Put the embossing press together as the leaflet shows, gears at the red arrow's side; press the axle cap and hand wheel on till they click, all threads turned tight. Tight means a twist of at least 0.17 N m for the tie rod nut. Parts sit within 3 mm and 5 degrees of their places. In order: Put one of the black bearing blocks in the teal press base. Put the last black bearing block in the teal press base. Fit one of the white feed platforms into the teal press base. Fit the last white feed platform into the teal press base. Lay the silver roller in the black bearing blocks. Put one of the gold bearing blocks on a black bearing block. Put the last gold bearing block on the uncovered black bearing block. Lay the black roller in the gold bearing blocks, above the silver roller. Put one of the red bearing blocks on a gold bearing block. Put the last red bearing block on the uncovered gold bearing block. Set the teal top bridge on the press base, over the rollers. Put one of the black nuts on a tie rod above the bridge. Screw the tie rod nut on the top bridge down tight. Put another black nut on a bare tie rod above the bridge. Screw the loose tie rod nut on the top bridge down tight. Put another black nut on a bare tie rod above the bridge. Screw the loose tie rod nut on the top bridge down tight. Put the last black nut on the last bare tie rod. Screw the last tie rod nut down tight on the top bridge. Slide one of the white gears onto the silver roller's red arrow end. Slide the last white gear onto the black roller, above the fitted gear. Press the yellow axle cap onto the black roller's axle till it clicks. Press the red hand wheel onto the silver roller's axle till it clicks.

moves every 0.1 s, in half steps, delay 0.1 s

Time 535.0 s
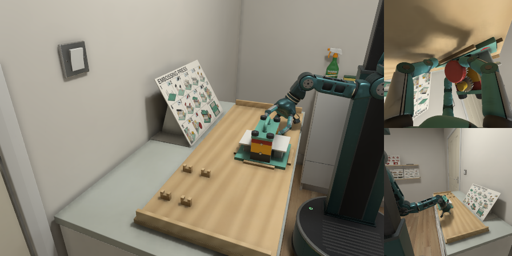C524 R579621501440561449505439421049t500469652i529517653m471516653e679576503

hold
Ri511506500m489506500
R500498498i512507500m488507500
Ri512507500m488507500
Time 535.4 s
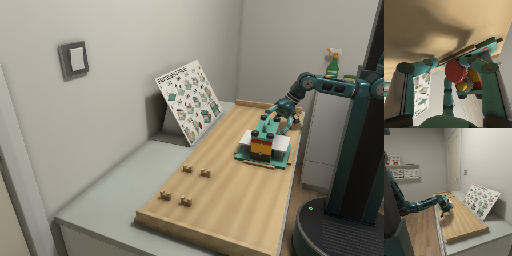C524 R579621501440561449505439421052t500469652i532518653m469518653e679576503

hold
Ri500500499m500500499
Ri497498499m503498499
Ri496498500
Rm502499500
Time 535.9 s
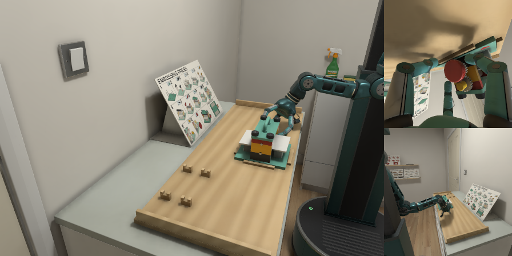C524 R579621501440561448505439421064t500469652i539522652m462522652e679576503

R500500502
hold
R500500500
hold
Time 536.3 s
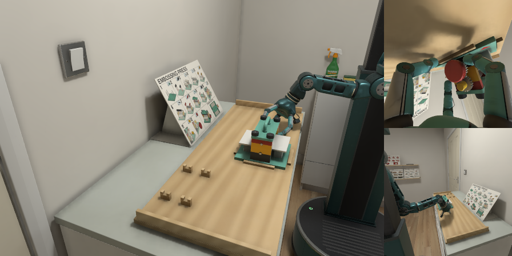C524 R579621501440561448505439421061t500469652i537521653m463521652e679576503

R502500502t500491500i498499500m502499500
R505496511t500486500i502501500m498501500
R510490521t500482500i508504500m492504500
R513478529t500483500i512507500m488507500
R517462536
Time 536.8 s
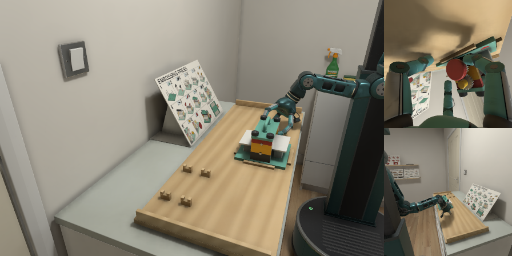C524 R580619504440561448505439421077t500453652i540523653m460523653e680576504

R517444536
R515430534
R513422531
R513422529
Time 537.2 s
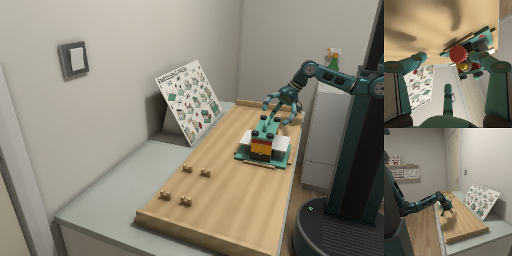C524 R583608511439561449505439421094t500445652i548528653m452528652e680576505

R512434525
R508450519
R503472510
R500490504
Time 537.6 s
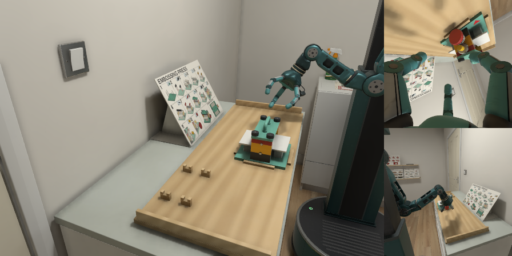C524 R586593517439561449505439421094t500445652i548528653m452528652e676575508

hold
hold
hold
hold
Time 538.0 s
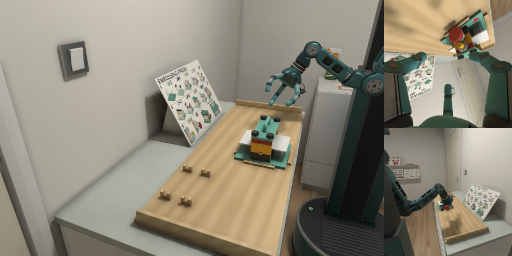C524 R586592517440561448505439421094t500445652i548528653m452528652e676575509

hold
hold
hold
hold
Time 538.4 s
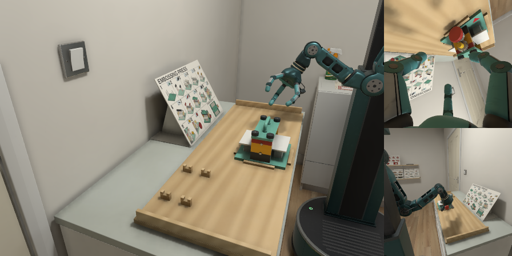C524 R586592517440561448505439421094t500445652i548528653m452528652e676575509

hold
hold
hold
hold
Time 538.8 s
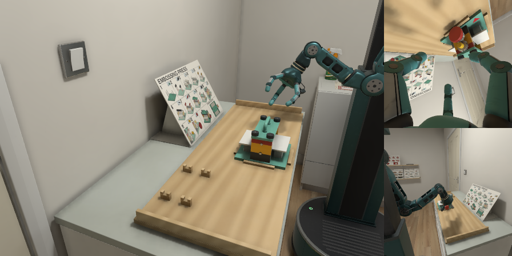C524 R586592517440561448505439421094t500445652i548528653m452528652e676575509

done
